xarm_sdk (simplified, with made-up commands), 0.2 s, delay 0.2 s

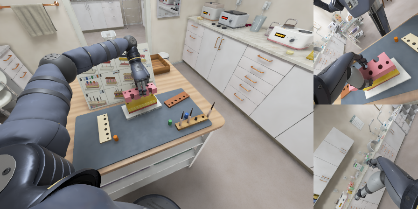R 375 -474 523, 98 -20 0, -20 -97 -11, 96, tips 15 -12 123, 21 106 124, 4 106 125, -13 107 122, -28 104 102. L 532 319 149, -2 -3 -100, 61 79 -3, 48, tips 15 -15 125, 23 -78 125, 7 -78 125, -10 -43 56, -22 -42 51. Base. Head 25 47. Camera 123 34 558, 62 29 -73, 42 -91 0
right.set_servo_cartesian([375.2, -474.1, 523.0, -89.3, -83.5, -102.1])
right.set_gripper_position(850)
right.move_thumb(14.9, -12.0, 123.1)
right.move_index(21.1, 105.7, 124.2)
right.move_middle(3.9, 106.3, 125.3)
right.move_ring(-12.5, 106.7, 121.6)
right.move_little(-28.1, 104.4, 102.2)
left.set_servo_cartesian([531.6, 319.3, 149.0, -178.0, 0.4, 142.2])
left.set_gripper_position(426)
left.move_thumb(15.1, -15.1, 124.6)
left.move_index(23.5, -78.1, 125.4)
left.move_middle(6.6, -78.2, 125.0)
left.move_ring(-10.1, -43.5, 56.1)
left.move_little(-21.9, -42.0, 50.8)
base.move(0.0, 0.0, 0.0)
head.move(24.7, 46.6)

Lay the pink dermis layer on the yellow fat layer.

right.set_servo_cartesian([374.8, -474.2, 523.1, -89.1, -83.5, -102.3])
left.set_servo_cartesian([531.4, 319.9, 131.4, -178.1, 0.4, 142.2])
left.set_gripper_position(295)
left.move_thumb(17.9, -47.2, 116.5)
left.move_index(22.0, -61.2, 122.4)
left.move_middle(6.0, -62.6, 120.9)
left.move_ring(-10.2, -43.7, 56.1)
left.move_little(-21.2, -41.2, 51.4)
head.move(24.5, 46.6)
